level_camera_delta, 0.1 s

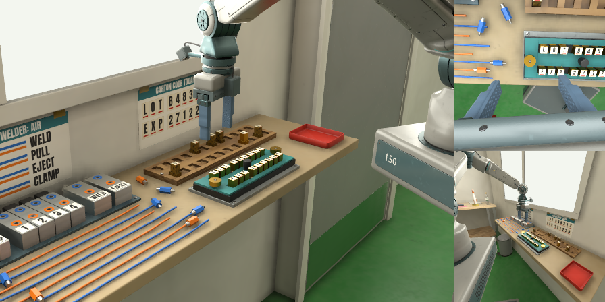R -9 408 1144, 0 100 0, 50 0 87, 80. Base. Camera 1329, 1 37 93, 100 -3 0

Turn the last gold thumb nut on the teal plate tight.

done
